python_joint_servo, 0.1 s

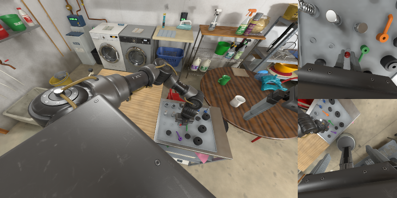R joints 158 15 -126 125 -40 46 -160, 368 -124 1359, 0 0 -100, 0 -100 0, 110. L joints 76 7 -112 83 -65 -11 22, 480 69 894, 0 0 -100, 58 -82 0, 17. Torso joints 901. Base. Head 42 53. Camera 106 49 1588, 45 40 -80, 66 -75 0
right.servo_j([2.757, 0.262, -2.193, 2.188, -0.692, 0.800, -2.785])
right.gripper.move(0.110)
left.servo_j([1.322, 0.116, -1.957, 1.448, -1.128, -0.195, 0.380])
left.gripper.move(0.017)
torso.move(0.901)
base.move(0.000, 0.000, 0.000)
head.move(0.727, 0.924)

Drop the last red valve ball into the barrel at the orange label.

right.servo_j([2.757, 0.260, -2.191, 2.186, -0.691, 0.801, -2.783])
left.servo_j([1.376, 0.214, -1.934, 1.578, -1.165, -0.192, 0.403])
left.gripper.move(0.013)
